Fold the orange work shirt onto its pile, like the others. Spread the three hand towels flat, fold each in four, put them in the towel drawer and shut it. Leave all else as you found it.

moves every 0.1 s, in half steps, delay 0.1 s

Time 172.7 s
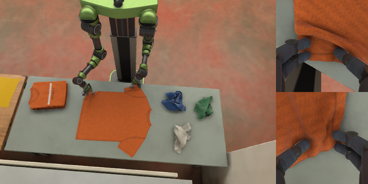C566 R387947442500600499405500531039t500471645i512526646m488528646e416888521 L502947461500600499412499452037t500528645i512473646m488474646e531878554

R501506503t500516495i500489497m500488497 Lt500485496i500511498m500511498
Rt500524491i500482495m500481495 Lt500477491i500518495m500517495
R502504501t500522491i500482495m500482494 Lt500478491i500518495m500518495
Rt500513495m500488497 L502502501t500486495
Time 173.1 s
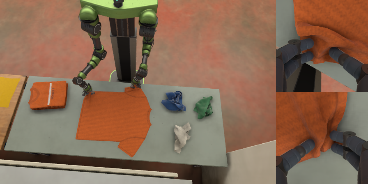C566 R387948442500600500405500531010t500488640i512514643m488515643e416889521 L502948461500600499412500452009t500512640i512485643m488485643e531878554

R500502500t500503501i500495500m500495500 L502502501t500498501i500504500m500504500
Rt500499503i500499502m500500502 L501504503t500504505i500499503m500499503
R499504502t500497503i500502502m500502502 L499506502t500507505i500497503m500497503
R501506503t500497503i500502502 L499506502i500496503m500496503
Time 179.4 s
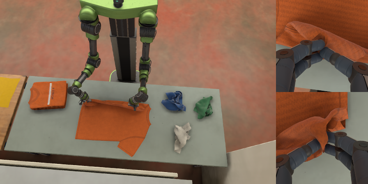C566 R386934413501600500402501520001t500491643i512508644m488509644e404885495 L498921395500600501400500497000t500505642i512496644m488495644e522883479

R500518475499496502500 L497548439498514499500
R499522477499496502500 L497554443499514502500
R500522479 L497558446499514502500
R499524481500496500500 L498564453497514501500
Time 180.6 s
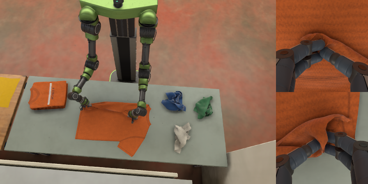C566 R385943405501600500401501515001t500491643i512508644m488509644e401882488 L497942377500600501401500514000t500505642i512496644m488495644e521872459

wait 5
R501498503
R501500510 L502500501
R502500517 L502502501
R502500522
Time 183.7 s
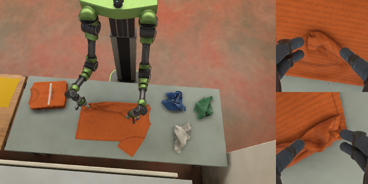C566 R384920396500600501410500543058t500462645i512537646m488537646e400880483 L496921370500600501400500492058t500538645i512463646m488463647e520871458

R499444461500526500500m500501500 L498444487500478500500i500499500m500499500
R500456470500520500500t500499500 L498456492500482500500
R500474484500512500500 L500474496
hold
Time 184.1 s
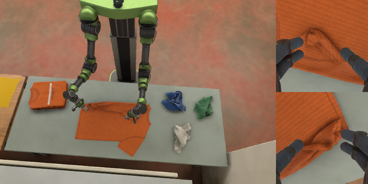C566 R384912390501600501416500555060t500461645i512538646m488537646e399878478 L496913368500600501402500480059t500538645i512463646m488463647e520870457

hold
L501498503
hold
R503500504t500499500i500501500m500502500 L502500505t500502500i500498500m500498500
R514506512499496502500 L506508519500502500500
R529516523499492502500t500497500i500503500m500503500 L511518538500506500500t500503500i500497500m500497500
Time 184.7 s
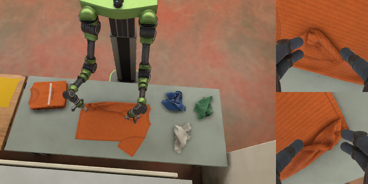C566 R384912390501600501416500555060t500461645i512538646m488538646e399878478 L496913368500600501402500480060t500539645i512462646m488462647e520871457

R549530536500486500500 L519530561500510500500
R565538547498482499500t500496500i500504500m500504500 L525540580500512500500t500504500i500496500m500496500
R573546554500478500500 L528544591500512500500
R577548556500478500500t500496500i500504500m500504500 L528546595500514500500t500504500i500496500m500496500
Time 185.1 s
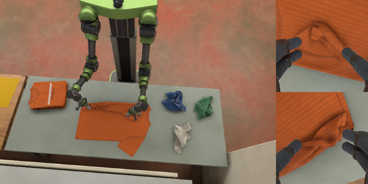C566 R393918396500600500412500547067t500457645i512541646m488541646e404882486 L499918379500600501401500486067t500542645i512459646m488459647e522878469

R575548555500478500500 L528548595500514500500i500497500m500497500
R575548555500478500500t500496500i500504500m500504500 L526550594500514500500t500504500i500496500m500496500
R573550554500478500500i500504500 L527550592500514500500
R571554553501478498500t500497500i500504500m500504500 L525554591500516500500t500504500i500496500m500496500
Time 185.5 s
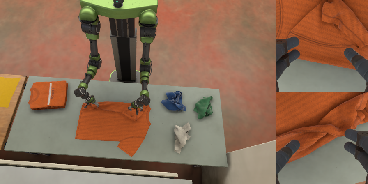C566 R407927406500600500406500535074t500454645i512545646m488545646e409886496 L504927396500600500400500494074t500546645i512455646m488455647e524884484

R564564546501476498500 L522566580502514501500
R551572539499474497500 L517576564503514499500
R530570523498478499500t500499500 L512574541501510498500
R514560512500484500500 L506560519500508500500
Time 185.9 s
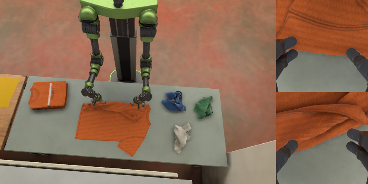C566 R417938413500600500402500520079t500452645i512548646m488548646e412887502 L508939409500600501400500503080t500549645i512452646m488452647e525887495

R503536504 L502536505500504500500
R500516500500496500500
hold
R501498503
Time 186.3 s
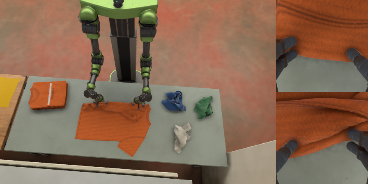C566 R418945414500600500401500515079t500451645i512548646m488548646e412887502 L508946410500600501400500506080t500549645i512452646m488452647e525887495

hold
hold
R499500502 L499500502
R499502502 L499502502
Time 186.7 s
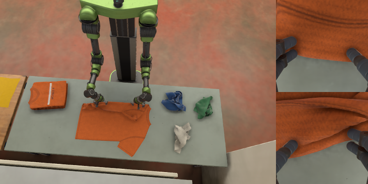C566 R418945414500600500401500515079t500451645i512548646m488548646e412887502 L508946410500600501400500506080t500549645i512452646m488452647e525887495

R499502502
R501502503 L501502503
R501502503 L501502503
hold
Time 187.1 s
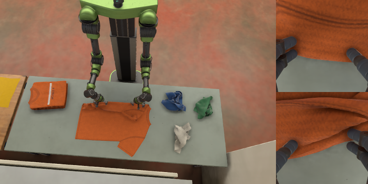C566 R418945414500600500401500515079t500451645i512548646m488548646e412887502 L508946410500600501400500506080t500549645i512452646m488452647e525887495

R500500500
hold
hold
hold
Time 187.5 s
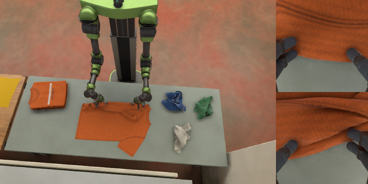C566 R418946414500600500401500515079t500451645i512548646m488548646e412887502 L508946410500600501400500506080t500549645i512452646m488452647e525887495

R500498504
R501500510 L500500509m500500499
R502502517 L500502516
R502504526 L502502526
R502504533 L503500531
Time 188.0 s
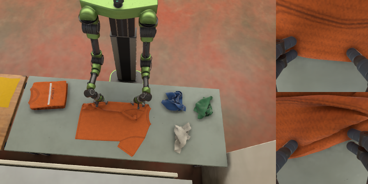C566 R419946416500600500401500515079t500451645i512548646m488548646e412887504 L508946412500600501400500506080t500549645i512452646m488452646e525887497

R500502537 L501500535
R502502538 L501500535
R502504538 L501502535m500500501
R503504536 L503502536
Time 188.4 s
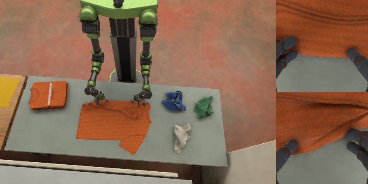C566 R419947422500600500401500515080t500451645i512548646m488548646e413888511 L509946418500600501400500506080t500549645i512452646m488452646e525888503

R501502535 L503502536t500500501
R501502535 L502502533
R502502530 L501502528
R501504523 L502502522
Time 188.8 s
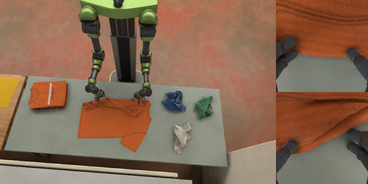C566 R419947428500600500401500515080t500451645i512548646m488548646e414888516 L509947424500600500400500506080t500549646i512452646m488452647e525888509

Lt500499500
Li500501501
hold
Lm500499500
hold
Rt500500501 Lt500500499
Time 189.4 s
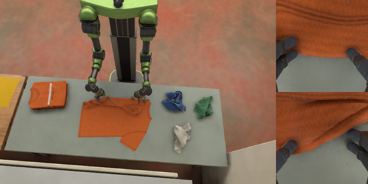C566 R419947429501600500401501515080t500450646i512548646m488548646e414888517 L509947425500600501400500506080t500549645i512452647m488452647e524888510

hold
Rt500501501
R501502503
Li500500499
Rt500501500
hold
Lm500499499
Lt500500501i500501501
R501502507 L500502504
R501502514 L500502512
R500504525 L501502523
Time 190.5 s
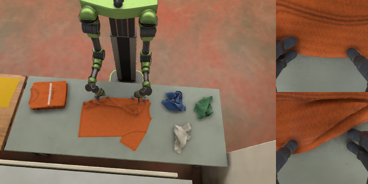C566 R419947430501600500401501515080t500451646i512548646m488548646e414888518 L509947426500600501400500506081t500549646i512452647m488452646e524888511

R500504537 L501502535m500500501
R501502544t500501499 L502502542
R504502548 L504502543
R504502548 L503502545
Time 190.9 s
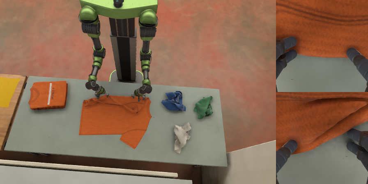C566 R420947437501600500401501515080t500451645i512548646m488548646e415888525 L510947432500600500400500506080t500549646i512452647m488452647e524888517

R504504548 L503504545
R502502547 L501502544t500499500
R502502547t500500501 L503502545
R502502547 L504502543
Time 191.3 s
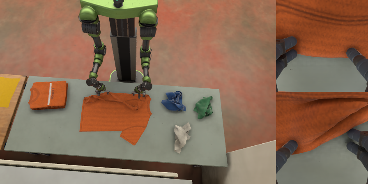C566 R420947445501600500401501515080t500451645i512548646m488548646e417887532 L510947440500600500400500506080t500549646i512452647m488452647e524888524

R502502547 L504504543
R502504542 L501502539
R503504536 L501502532
R502504526 L501502523i500500501
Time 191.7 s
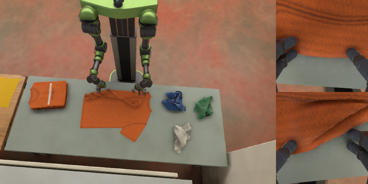C566 R421947452501600500401501515081t500450645i512548646m488548646e418886539 L510947446500600500400500506080t500549646i512452647m488452647e523887531

Lt500500499i500499500
Li500499500
Li500500499
Rt500502500 Lt500501500
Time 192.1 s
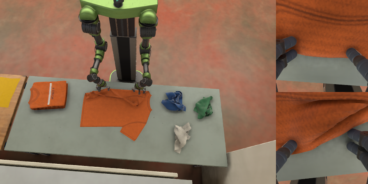C566 R421947453501600500401501515081t500450645i512548646m488548646e418886541 L511947448500600501400500506080t500549645i512452646m488452647e523886532

Rt500502501
Li500500501
R499496502t500502501 L499496502
R499484502 L499482502m500501500
R496466498t500502500 L499464497
R491444491500502500500 L499446490500496500500
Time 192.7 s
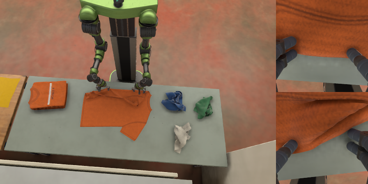C566 R421946454501600500401501515079t500452646i512548646m488548646e418886541 L510945448500600501400500506081t500549645i512452647m488452647e523886532

R480434478500508500500i500498500m500498500 L497440480500490500500t500497501i500501500
R469438465500516500500i500499500m500499500 L493446471500480500500t500493500i500504500m500504500
R460448453499522502500t500501499i500498500m500498500 L492456461500474500500t500498501i500500499m500501500
R455456448501524503500t500500499i500499500m500499500 L488464455500472500500t500494500i500504500m500505500
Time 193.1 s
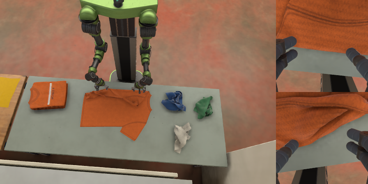C566 R417935449501600500402501521077t500453646i512547646m488547646e418887535 L510935444500600501400500498075t500546645i512453647m488454647e524887529

R453460445499524502500t500501499i500498500m500498500 L489468453500472500500t500502500i500501500m500501500
R452460446500524500500i500499500m500499500 L489470453499472502500i500501500
R452460446500524500500t500501500m500499500 L489470453497472501500t500502500i500501500
R454460447500524500500 L489470453498472499500
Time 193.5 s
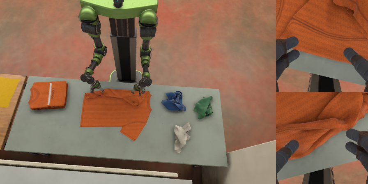C566 R408928439500600500406500535075t500454645i512546646m488546646e416888525 L508930435500600501402500480074t500546646i512455647m488456647e524888523

R454462447499524502500t500501500i500498500m500498500 L488470455500472500500t500499500m500501500
R454462447499524502500 L489468453500470500500
R452460446499526502500t500503500 L488470455499470502500t500498500i500501500
R452460446500526500500t500501500 L491470454498472499500t500494500i500505500m500505500
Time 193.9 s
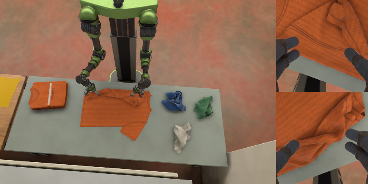C566 R400921429500600500413500549073t500454645i512544646m488544646e413888515 L506924427500600501407500463073t500546646i512455647m488456647e525888516

R456464451500522500500t500501500i500499500m500499500 L491472458498474499500t500499500i500501500m500501500
R465470460499518502500 L491476466498478499500i500501500
R476478473499512502500 L495482477499486502500
L497490489499492502500
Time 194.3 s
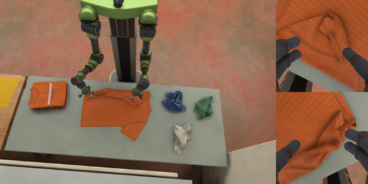C566 R392915421500600500420500560071t500456645i512544646m488544646e409888506 L504920419500600500414500449069t500544646i512457647m488458647e524888510

R495494497
hold
hold
hold
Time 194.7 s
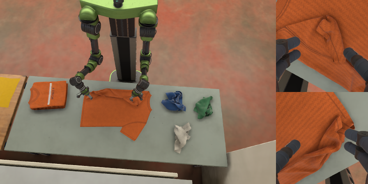C566 R391914420499600500421499562071t500456645i512544646m488544646e409887505 L504919418499600500415499447070t500544646i512457647m488457647e524888510

hold
R501498503
Re498512495 Le499512493
R501496503e496522491 L501498503e499522490
Re494530485 Le499532486
Re493534483 L502496501e500536484
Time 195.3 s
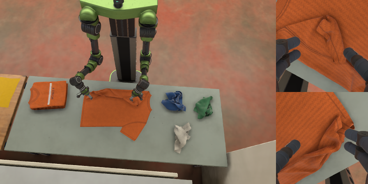C566 R391914420499600500421499562071t500456645i512544646m488544646e408890504 L504919418499600500415499447070t500544646i512457647m488457647e524892509

Re493538483 Le499540481
Re493542480 Le498544478
Re490544476 Le499546477
Re491544475 Le498548474
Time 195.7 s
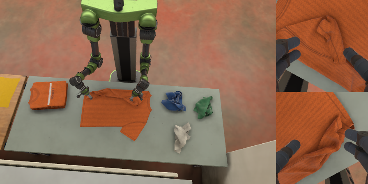C566 R391914420499600500421499562071t500456645i512544646m488544646e407898501 L504919418499600500415499447070t500544646i512457647m488457647e524899506

Re489544474 Le497548471
Re489542474 Le497546471
R501500503e491538475 Le497542471
Re492534477 L501500503e498536474
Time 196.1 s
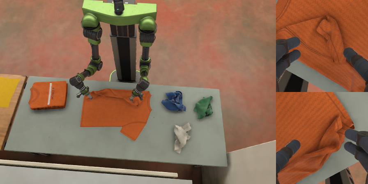C566 R391914420499600500421499562071t500456645i512544646m488544646e405905497 L504919418499600500415499447070t500544646i512457647m488457647e524908501

Re493528480 Le498532478
Re493522483 Le499524481
R502500501 L501500503
hold
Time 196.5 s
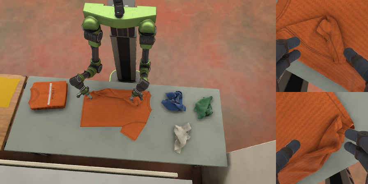C566 R391914420499600500421499562071t500456645i512544646m488544646e404910494 L504919418499600500415499447070t500544646i512457647m488457647e524912498

hold
R499500502500502500500t500501500i500499500m500499500 L501502498t500499500i500501500m500501500
R497502494500504500500m500498500 L500504484500496500500
R493506480500508500500t500503500i500497500m500497500 L499504465500492500500i500500499m500500499
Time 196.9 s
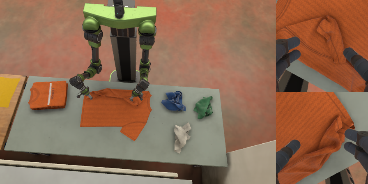C566 R391914419499600500422499562070t500456645i512543646m488543646e404910494 L504919417499600500415500447069t500544646i512458647m488458647e524912497

R491510463500512500500t500506500i500495500m500496500 L497508439500486500500t500494500i500504500m500504500
R487514452500516500500t500504500i500496500 L498510419501480498500t500497500i500503500m500503500
R484514446500520500500t500506500i500495500m500495500 L499512406500478500500t500494499i500505500m500505500
R483516443500520500500t500512498i500490499m500490499 L499512402498476499500t500487498i500511499m500511499
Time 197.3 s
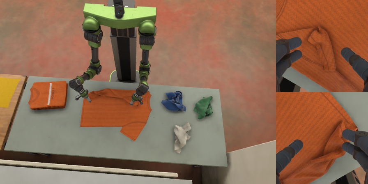C566 R389916411500600501428499569061t500461645i512539646m488539646e403908490 L503921404500600501421500438062t500540645i512461647m488461647e523910488

R483516443499520502500t500503500i500498500m500498500 L498512403498476499500t500497500i500502500m500502500
R485514444497520501500t500508499i500493500m500494500 L498512403498476499500t500491499i500507499m500507499
R485514444497520501500t500496501i500501501m500501501 L498510403498478499500t500504501i500499501m500499501
R484514446498520499500t500499501 L498512403498478499500t500500501
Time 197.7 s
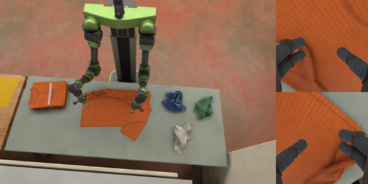C566 R386919401500600501437499578048t500468644i512533646m488534646e401906484 L503923386500600501431501427047t500531645i512467646m488467646e521906475

R483514443500520500500i500500501m500500501 L498512403498478499500t500503501i500500501m500500501
R483514443500520500500t500501501i500498500m500497500 L498512403497476501500t500500501i500501500m500501500
R483514443497520501500t500505499i500496499m500496499 L496510402497476501500t500495499i500504499m500504499
R484516446497520501500t500503500i500497500m500496500 L496510402497476501500t500497500i500504500m500504500
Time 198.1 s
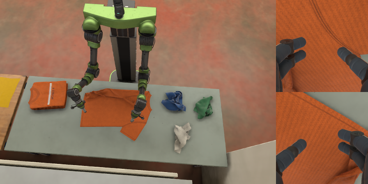C566 R382922390500600501447499585048t500467646i512532647m488532647e400903478 L502926368500600501443501418049t500533646i512467647m488467647e520900463

R485516444497520501500t500505499i500496499m500496499 L498512403498476499500t500494498i500505499m500505499
R485516444500520500500t500511498i500491499m500491499 L498514403498476499500t500488497i500510498m500510498
R484524441500522500500t500502500i500499500m500498500 L500518404498476499500t500498500i500501500m500501500
R484534441499522502500t500508498i500493499m500493499 L498526408498478499500t500493499i500506499m500506499
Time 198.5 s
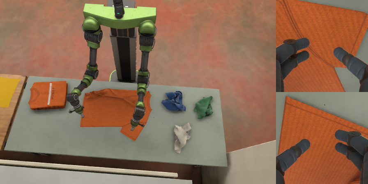C566 R380926379500600501459499591033t500476644i512526646m488526646e398900472 L502929350500600501455501411032t500524644i512475645m488475645e518890450

R485548439497520501500t500495502i500502501m500502501 L498538412498480499500t500505502i500497501m500497501
R486556442497516501500t500496501 L497546421497482501500i500498501m500498501
R488554450497514501500 L500544438497486501500
R492544464499510502500 L498536458497490501500
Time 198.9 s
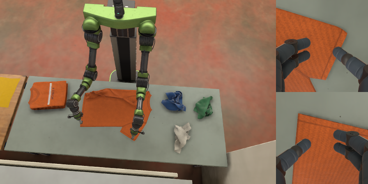C566 R377935369500600501469499595038t500472645i512527647m488527647e397896466 L501936335500600501466501406038t500528645i512473646m488473646e516876438

R497526480 L498520478
L499508493t500501500
L502500501498498499500
R501498503498500499500
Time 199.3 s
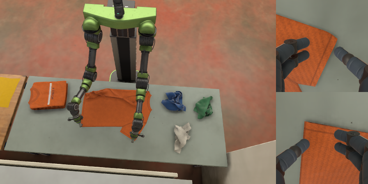C566 R376939366500600501472499596040t500471645i512528647m488528647e397895465 L501939332500600501468501405040t500529646i512472647m488472647e516872434

hold
hold
hold
hold
L502496505
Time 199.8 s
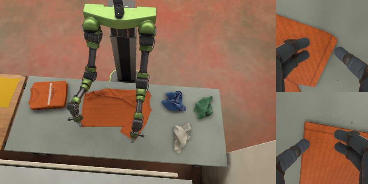C566 R376939366500600500472500596040t500471645i512528647m488528647e397895465 L501939332501600500469501405040t500529646i512472647m488472647e516872434

hold
hold
hold
R504514500 L502514505
R507530499 L502530505e499494493
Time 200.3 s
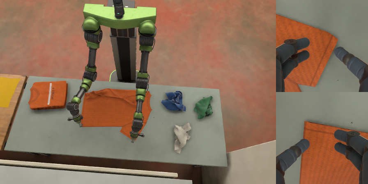C566 R376939366500600500472500596040t500471645i512528647m488528647e397895465 L501939332501600500469501405040t500529646i512472647m488472647e516872435

R511544501 L502542505
R511542501 L503542504
R506528501 L502528505
R504512502
